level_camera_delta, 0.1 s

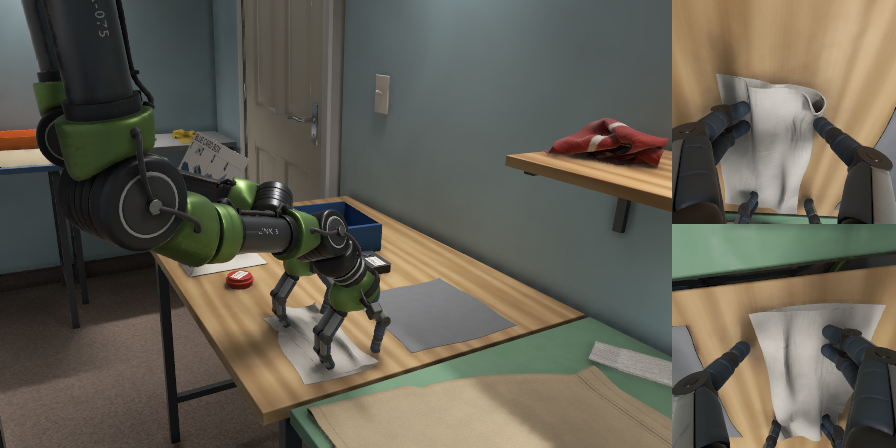R 42 520 865, 0 100 1, -88 0 -47, 79, tips 0 -47 145, 12 49 146, -12 49 146. L -46 520 1003, 0 100 0, 88 1 48, 69, tips 0 42 145, 12 -44 146, -12 -45 146. Base. Camera 537, 1 32 95, 100 -3 0

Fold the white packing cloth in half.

R496502498500500500502t500499500i500502501m500501500 L500501501500500500497i500502500m500502500 B500500500
